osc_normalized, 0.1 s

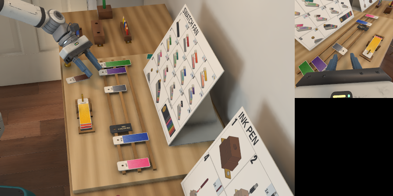R 556 163 86, 68 -41 -61, -52 -86 -1, 41. Camera 861 -1154 1003, -7 79 -61, 100 9 0

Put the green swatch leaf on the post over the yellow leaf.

[0.013, 0.069, 0.003, 0.007, 0.003, 0.109, 0.26]
